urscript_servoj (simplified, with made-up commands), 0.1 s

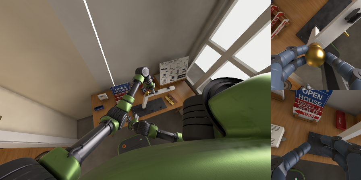R joints -54 -37 127 -6 -50 111, 318 -72 1034, 73 -14 -67, 18 -90 39, 20, tips 0 -19 146, 12 17 147, -12 18 147. L joints -46 38 66 41 -103 98, 445 -263 1127, 1 1 -100, -75 -66 -1, 29, tips 0 23 144, 12 -22 146, -12 -23 146. Torso joints 831. Base. Camera 98 -26 1822, 50 -18 -85, -34 -94 0
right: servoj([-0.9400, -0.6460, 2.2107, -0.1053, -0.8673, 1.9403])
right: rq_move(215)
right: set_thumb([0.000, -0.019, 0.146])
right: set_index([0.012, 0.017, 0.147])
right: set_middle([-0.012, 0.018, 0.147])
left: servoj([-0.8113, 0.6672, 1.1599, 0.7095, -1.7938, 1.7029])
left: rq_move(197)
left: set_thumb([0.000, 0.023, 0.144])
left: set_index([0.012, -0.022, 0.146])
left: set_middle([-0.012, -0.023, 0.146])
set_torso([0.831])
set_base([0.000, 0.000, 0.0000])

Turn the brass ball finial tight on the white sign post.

right: servoj([-0.9421, -0.6458, 2.2113, -0.1068, -0.8686, 1.9426])
right: rq_move(214)
right: set_index([0.012, 0.018, 0.147])
left: servoj([-0.8149, 0.7392, 1.0321, 0.7110, -1.9420, 1.4427])
left: rq_move(224)
left: set_thumb([0.000, 0.022, 0.144])
left: set_index([0.012, -0.021, 0.146])
left: set_middle([-0.012, -0.021, 0.146])
set_base([0.000, 0.000, 0.0003])
